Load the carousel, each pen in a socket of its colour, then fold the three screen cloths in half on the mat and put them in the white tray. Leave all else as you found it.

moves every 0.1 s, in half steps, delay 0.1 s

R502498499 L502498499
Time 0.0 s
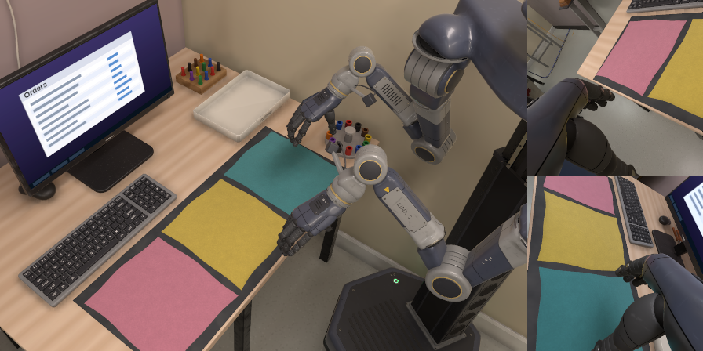C549 R546733490500600500407500464096t515488623i521606624m504606625r487607622l472604602e625729480 L533731406500600500593500536096t515512623i521394624m504394625r487393622l472396602e609727379

E509497
E530490
E561480
L503500498 E594470
E622461
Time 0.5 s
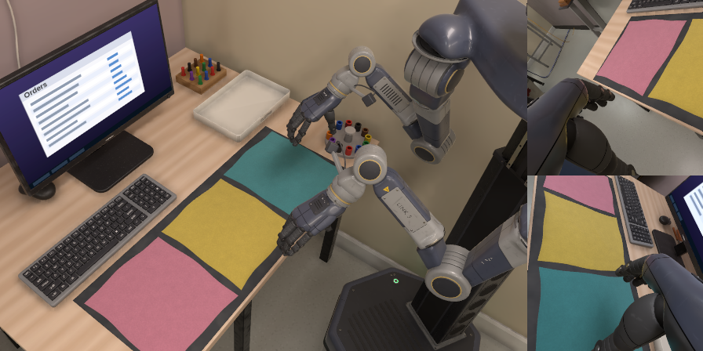C549 R546733490500600500407500464096t515488623i521606624m504606625r487607622l472604602e625729480 L533731406500600500593500536096t515512623i521394624m504394625r487393622l472396602e608727379

E639455
E645453
E639455
E621461
E593470
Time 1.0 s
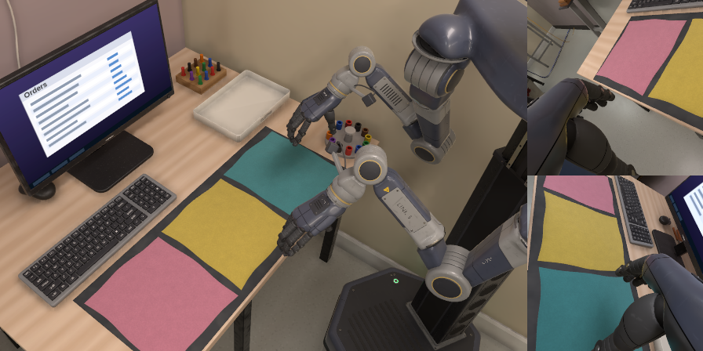C549 R546733490500600500407500464096t515488623i521606624m504606625r487607622l472604602e625729480 L533731406500600500593500536096t515512623i521394624m504394625r487393622l472396602e609727379

E558482
hold
hold
hold
hold
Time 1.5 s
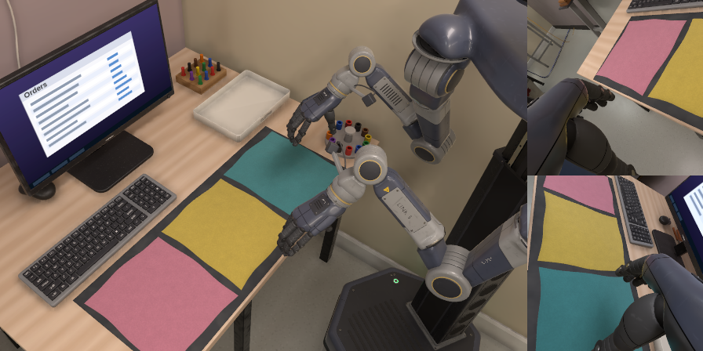C549 R546733490500600500407500464096t515488623i521606624m504606625r487607622l472604602e625729480 L533731406500600500593500536096t515512623i521394624m504394625r487393622l472396602e609727379

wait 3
E491500
E471500
E443501
E413502
E386503
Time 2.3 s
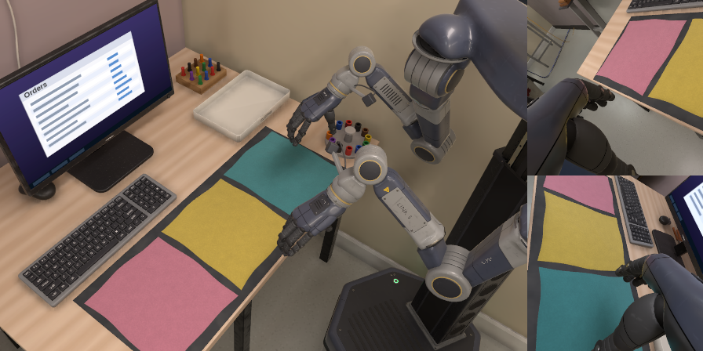C549 R546733490500600500407500464096t515488623i521606624m504606625r487607622l472604602e625729480 L533731406500600500593500536096t515512623i521394624m504394625r487393622l472396602e609727379

E364504
E348505
E339505
E337505
E342505
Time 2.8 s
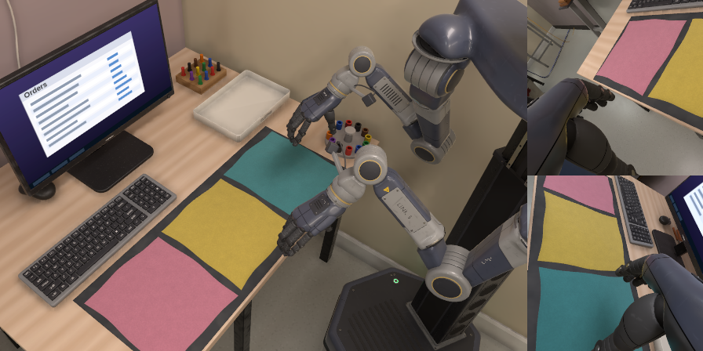C549 R546733490500600500407500464096t515488623i521606624m504606625r487607622l472604602e625729480 L533731406500600500593500536096t515512623i521394624m504394625r487393622l472396602e609727379

E354504
E374504
E399503
E428502
hold
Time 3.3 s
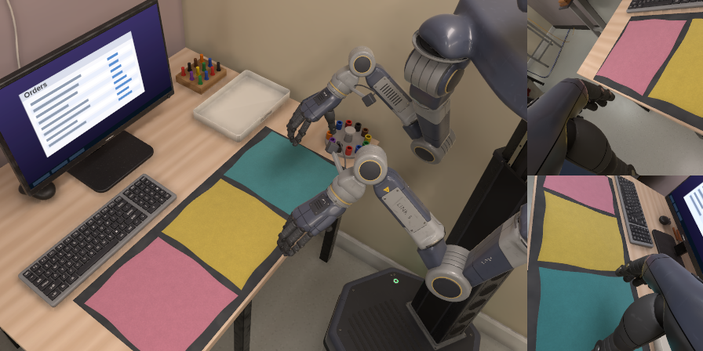C549 R546733490500600500407500464096t515488623i521606624m504606625r487607622l472604602e625729480 L533731406500600500593500536096t515512623i521394624m504394625r487393622l472396602e609727379

hold
hold
hold
hold
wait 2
E501500
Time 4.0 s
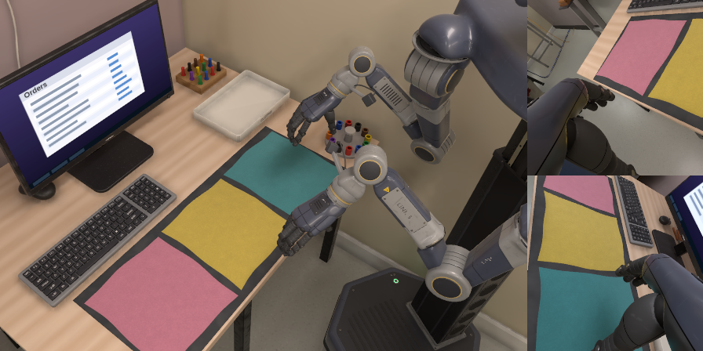C549 R546733490500600500407500464096t515488623i521606624m504606625r487607622l472604602e625729480 L533731406500600500593500536096t515512623i521394624m504394625r487393622l472396602e609727379

E511500
E529499
E553499
E577498
L503498499 E601498
E622498
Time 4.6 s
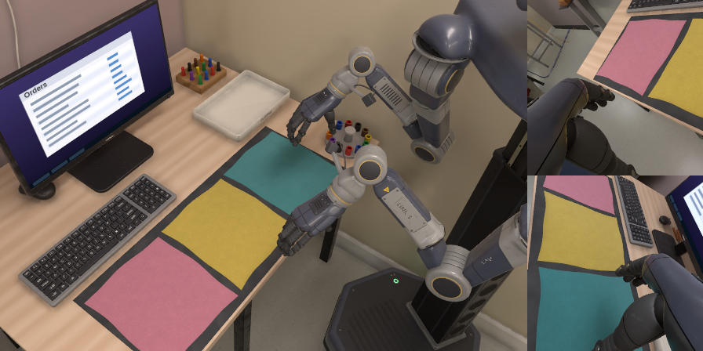C549 R546733490500600500407500464096t515488623i521606624m504606625r487607622l472604602e625729480 L533731406500600500593500536096t515512623i521394624m504394625r487393622l472396602e609727379

E641498
E657497
E668497
E675496
E679496
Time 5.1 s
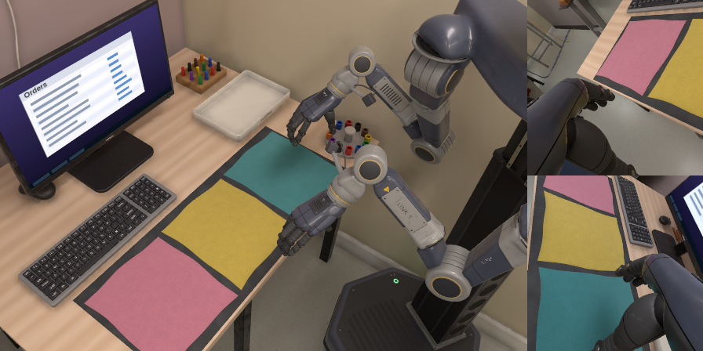C549 R546733490500600500407500464096t515488623i521606624m504606625r487607622l472604602e625729480 L533731406500600500593500536096t515512623i521394624m504394625r487393622l472396602e609727379

E678496
E673497
E663497
E650497
E633497
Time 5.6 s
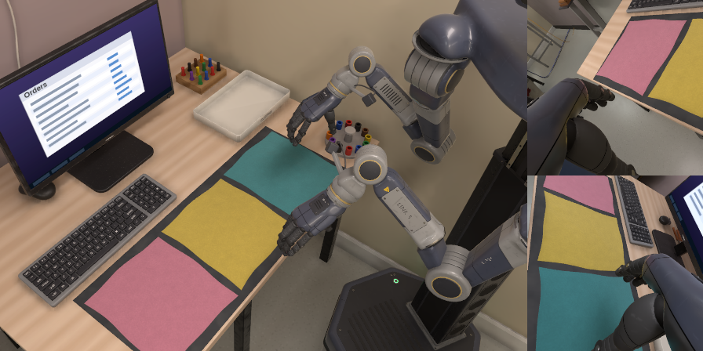C549 R546733490500600500407500464096t515488623i521606624m504606625r487607622l472604602e625729480 L533731406500600500593500536096t515512623i521394624m504394625r487393622l472396602e609727379

E613498
E590499
E565499
E539499
hold
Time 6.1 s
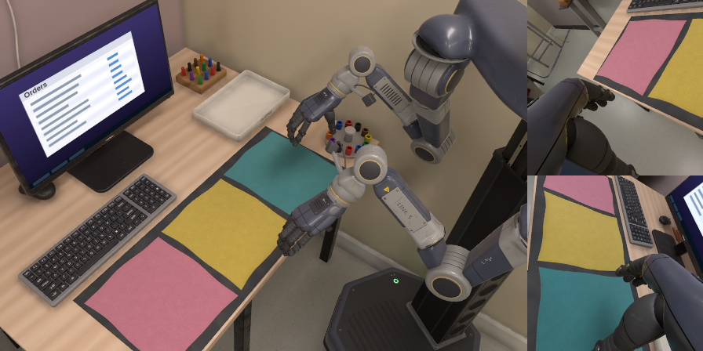C549 R546733490500600500407500464096t515488623i521606624m504606625r487607622l472604602e625729480 L533731406500600500593500536096t515512623i521394624m504394625r487393622l472396602e609727379

hold
hold
hold
hold
hold
R501498488 L507498489
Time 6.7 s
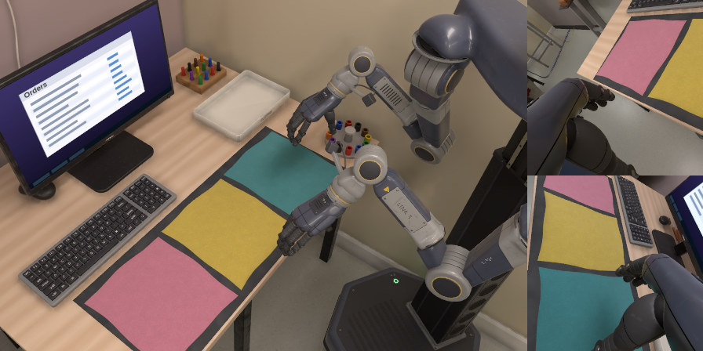C549 R546733490500600500407500464096t515488623i521606624m504606625r487607622l472604602e625729480 L533731406500600500593500536096t515512623i521394624m504394625r487393622l472396602e609727379

R497496476 L512498479
R493494456 L520496462
R492492439 L525494449
R489490431 L530494441
R489490429 L532494438
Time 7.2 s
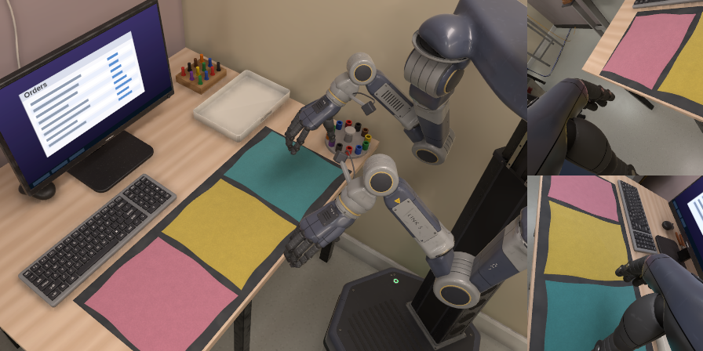C549 R544732479500600500407500464096t515488623i521606624m504606625r487607622l472604602e625729479 L537730397500600500593500536096t515512623i521394624m504394625r487393622l472396602e612729376

R488492427 L532494438
R486492427 L530494439
R487490429 L530494439
R487490429 L530494439
R488492427 L532494438
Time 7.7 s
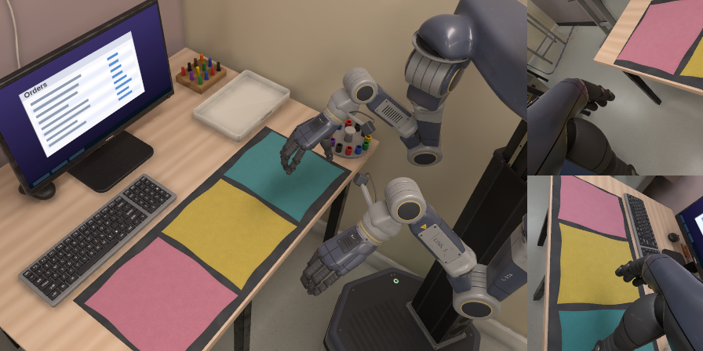C549 R539730457500600500407500464096t515488623i521606624m504606625r487607622l472604602e617731478 L546729378500600500593500536096t515512623i521394624m504394625r487393622l472396602e623732370

R488492427 L532494438
R487490429 L530494439
R487490429 L530494441
R486492427 L532494440
R487492429 L532492438
